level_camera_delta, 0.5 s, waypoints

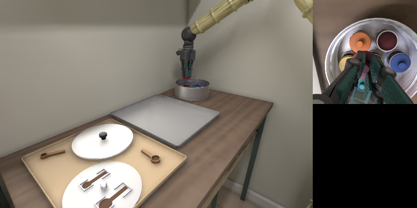R 186 274 1098, -1 100 -2, 88 1 48, 11. Base. Camera 408, -1 40 92, 100 1 0

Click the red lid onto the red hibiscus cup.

R516512557501506500489 B500500500
